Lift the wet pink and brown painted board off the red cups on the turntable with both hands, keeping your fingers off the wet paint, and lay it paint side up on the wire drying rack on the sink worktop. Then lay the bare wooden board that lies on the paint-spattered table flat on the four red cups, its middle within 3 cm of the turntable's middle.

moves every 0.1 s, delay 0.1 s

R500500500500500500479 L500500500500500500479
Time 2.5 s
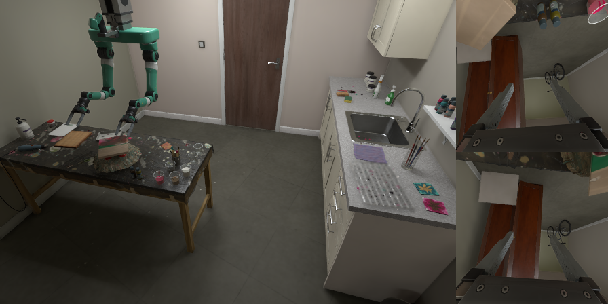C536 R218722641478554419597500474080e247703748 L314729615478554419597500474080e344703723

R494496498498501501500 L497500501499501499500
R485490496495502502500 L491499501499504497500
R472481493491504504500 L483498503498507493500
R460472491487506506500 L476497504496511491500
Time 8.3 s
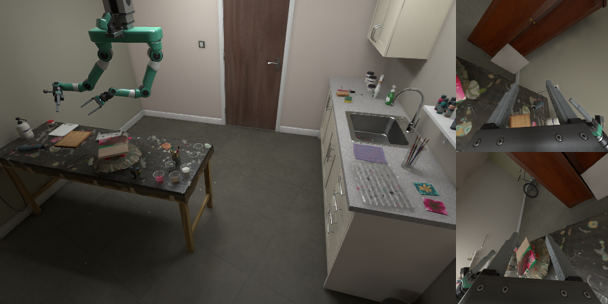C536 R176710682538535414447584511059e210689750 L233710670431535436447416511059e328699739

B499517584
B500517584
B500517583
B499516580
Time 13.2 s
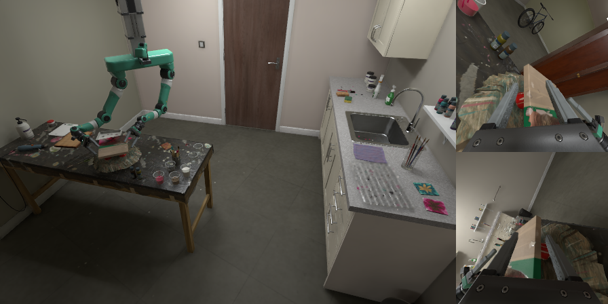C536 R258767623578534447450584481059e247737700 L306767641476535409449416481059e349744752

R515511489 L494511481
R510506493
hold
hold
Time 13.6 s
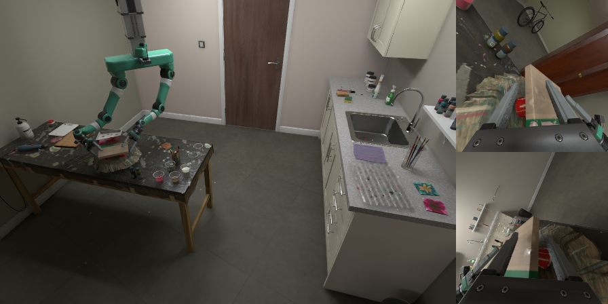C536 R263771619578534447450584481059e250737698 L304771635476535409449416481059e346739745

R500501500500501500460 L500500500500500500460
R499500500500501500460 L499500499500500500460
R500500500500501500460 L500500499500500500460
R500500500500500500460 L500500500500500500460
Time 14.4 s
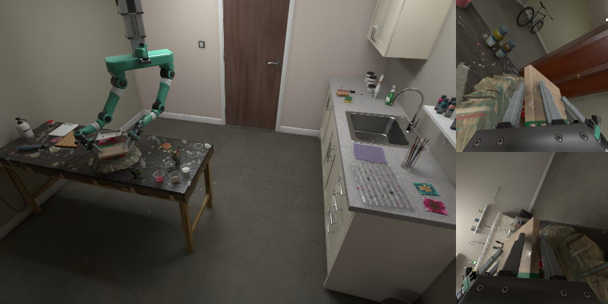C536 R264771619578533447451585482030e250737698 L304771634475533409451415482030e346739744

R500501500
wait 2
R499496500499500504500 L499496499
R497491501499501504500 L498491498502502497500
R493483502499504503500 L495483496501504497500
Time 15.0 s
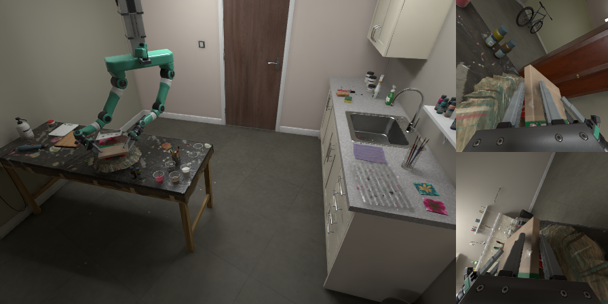C536 R263771619578533447452586482029e250737698 L304771634474533409451414483030e346739745

R488477504499508503500 L491477493501508497500
R482472508499512503500 L486473490501511497500
R478470511500514503500 L482469489501514497500
R475470513500515503500 L478468489501516497500
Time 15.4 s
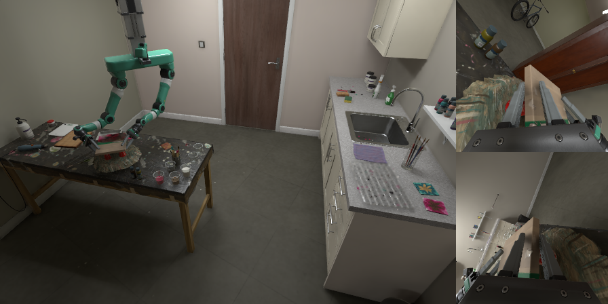C536 R259763621572533439450585487029e252741703 L302764632467533412450415487029e347738743

R473470514500515503500 L475468490501516497500
R474471514500513503500 L474470493501515497500
R475473513500511503500 L474472495500512497500
R478477511500508503500 L476476497500509497500
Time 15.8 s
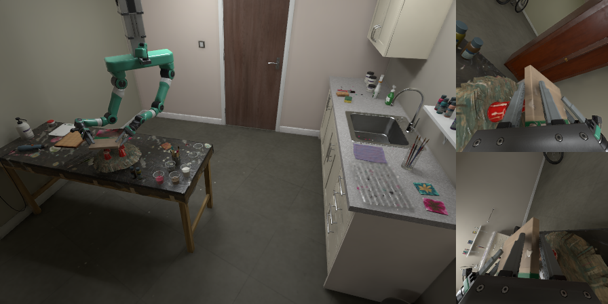C536 R251754626561533428448585496029e254745711 L294754630452534419448415495029e347733737

R481480509500505503500 L479479499500506498500
R485484506 L483483500
R489487504500501503500 L486486501500502498500
R493492502 L491491501
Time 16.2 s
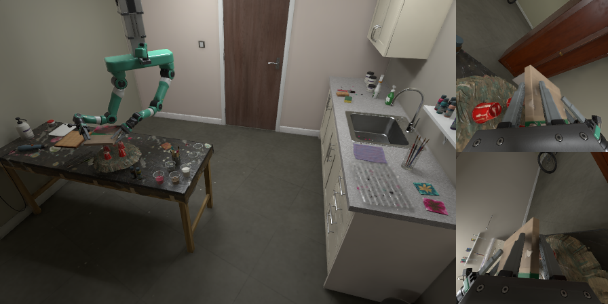C536 R244747628556533424448585499029e252745713 L288747629447533422448415499029e345730734

hold
R500499500 L497498500
hold
L498499499501500497500
R501500500501499503500
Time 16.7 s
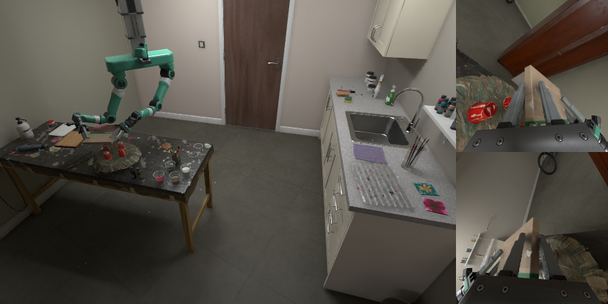C536 R243746629556533424448585499029e251744713 L287746630446533422448415500029e345729734

hold
hold
hold
B501500500
B504501502
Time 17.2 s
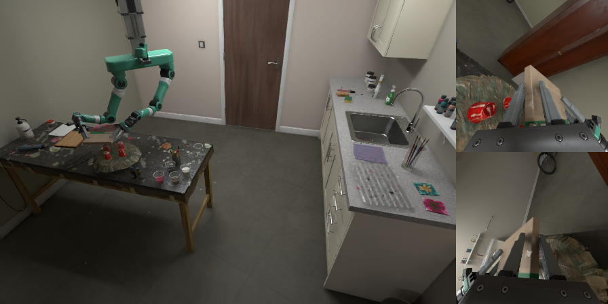C536 R243746629556533424448585499029e251744713 L287745630446533423448415499029e344729733

L499500499 B509502504
B515504506
B520505508
B524507510
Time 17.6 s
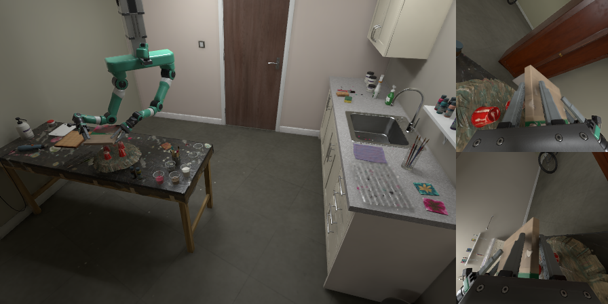C536 R247746625556533424448585498029e253744710 L291746626447533422448415499029e347729731

B529508512
B534509514
B539510516
B543512518
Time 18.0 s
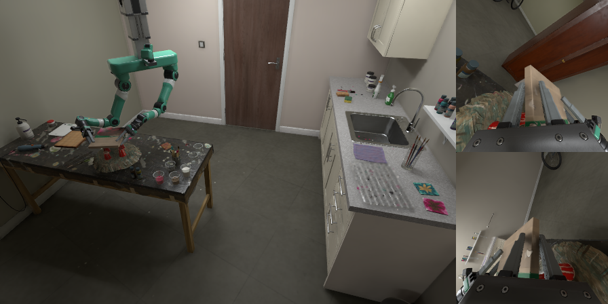C536 R261746613559533426448585497029e263744699 L305746616450533420448415497029e356729724

B547513520
B550514522
B554515523
B558516524
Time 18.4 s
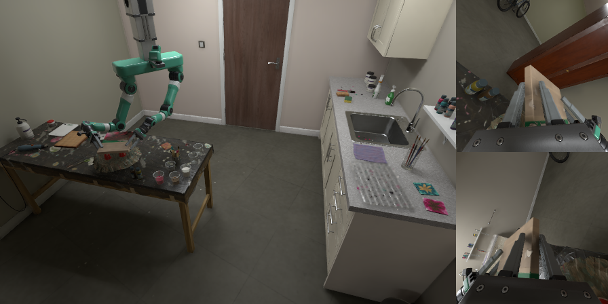C536 R284746596563533430448585494029e281744683 L328745601455533417448415494029e372729712

B562517526
B564518527
B567519528
B569520529
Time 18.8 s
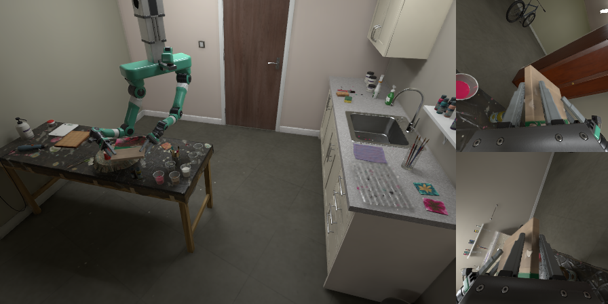C536 R315746575568533435449585490029e304744662 L358745584461533414449415490029e393729698

B572520530
B573521531
B575521532
B576522532
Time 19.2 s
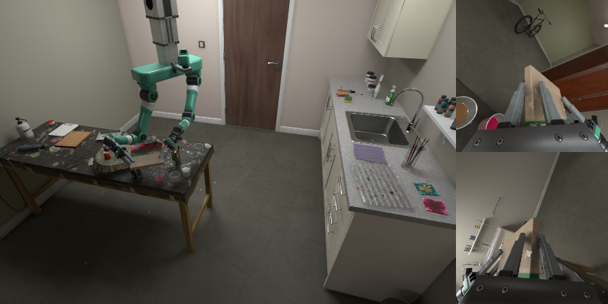C536 R353746554574533441450585485029e334744640 L395745567468533411450415486029e420729684

B577522532
B577522533
B578522533
B578522533
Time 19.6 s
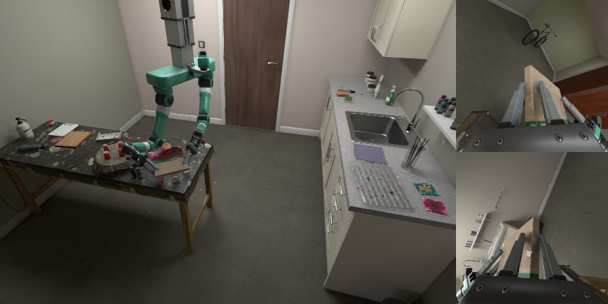C536 R395746536579533448452585481029e369744619 L436745552477533409451415481029e450729670

B577522532
B576522532
B575521532
B574521531
